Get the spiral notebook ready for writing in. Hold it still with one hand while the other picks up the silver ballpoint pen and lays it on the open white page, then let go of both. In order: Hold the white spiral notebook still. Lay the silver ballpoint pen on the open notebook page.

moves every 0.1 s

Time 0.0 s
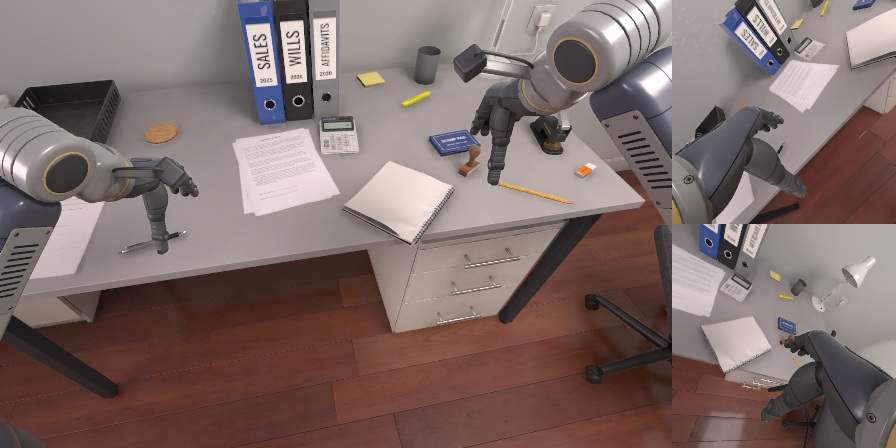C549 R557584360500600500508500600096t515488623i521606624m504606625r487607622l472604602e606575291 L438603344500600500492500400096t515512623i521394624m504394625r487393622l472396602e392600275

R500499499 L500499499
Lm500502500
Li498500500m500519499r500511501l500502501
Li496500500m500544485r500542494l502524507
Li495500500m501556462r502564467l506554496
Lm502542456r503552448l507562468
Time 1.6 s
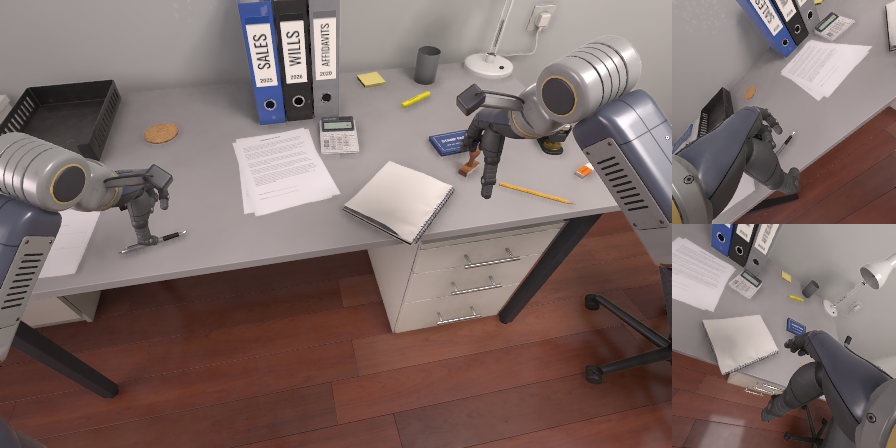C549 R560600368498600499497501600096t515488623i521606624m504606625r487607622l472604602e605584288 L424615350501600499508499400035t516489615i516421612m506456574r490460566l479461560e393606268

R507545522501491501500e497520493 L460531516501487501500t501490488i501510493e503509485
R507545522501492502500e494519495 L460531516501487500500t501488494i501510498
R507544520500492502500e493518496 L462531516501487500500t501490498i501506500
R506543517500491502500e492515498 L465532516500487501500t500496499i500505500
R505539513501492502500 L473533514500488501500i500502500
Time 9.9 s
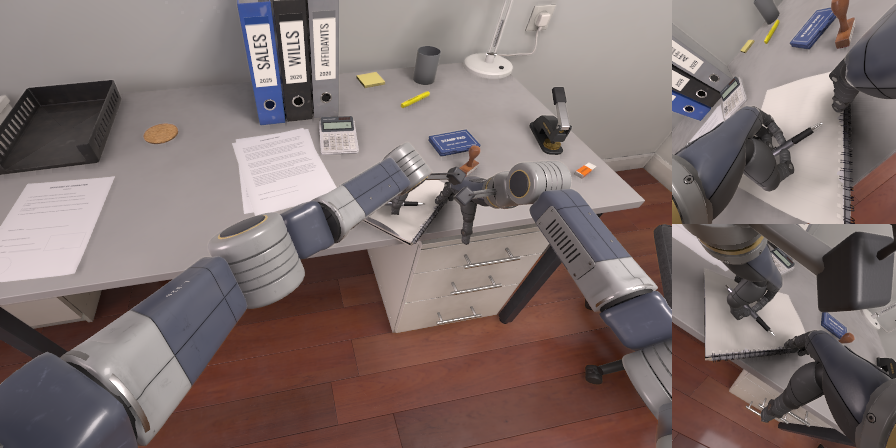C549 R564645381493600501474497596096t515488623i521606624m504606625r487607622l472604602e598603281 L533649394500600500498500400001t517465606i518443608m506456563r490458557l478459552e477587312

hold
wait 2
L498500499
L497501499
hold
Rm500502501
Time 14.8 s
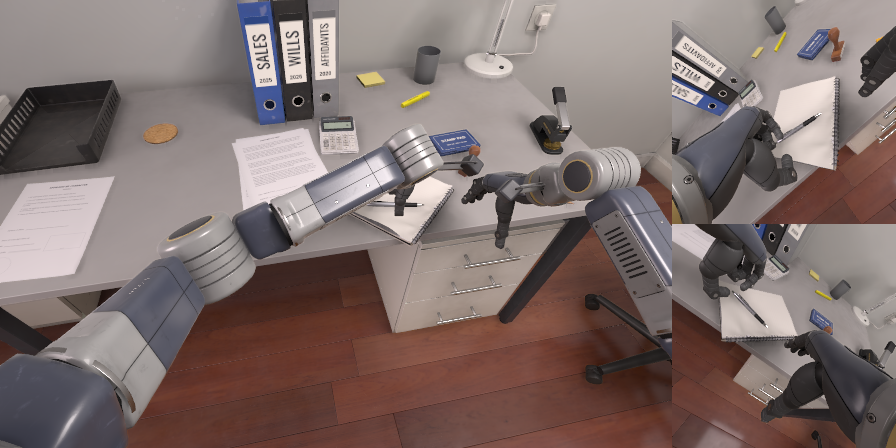C549 R572630366493600498473500596096t515488623i521606624m504606625r487607622l472604602e606602271 L531630377500600500498500400014t517474607i517433608m506456574r490460566l479461559e460591315

hold
hold
hold
hold
hold
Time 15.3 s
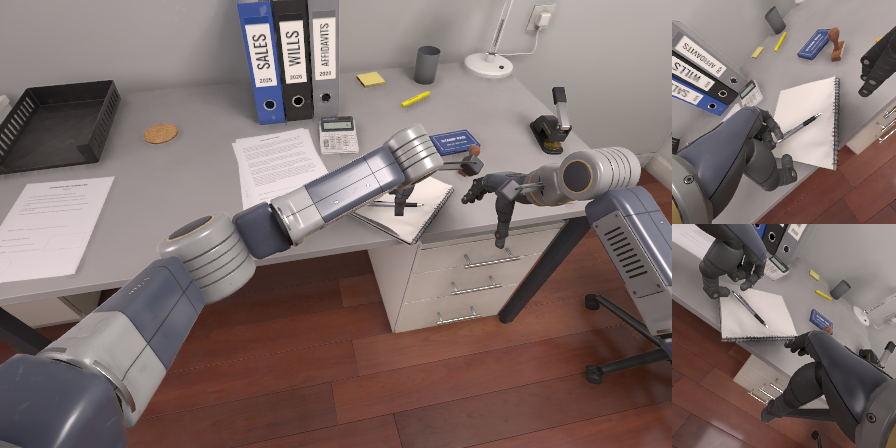C549 R572630366493600498473500596096t515488623i521606624m504606625r487607622l472604602e606602271 L531630377500600500498500400014t517474607i517433608m506456574r490460566l479461559e460591315

done
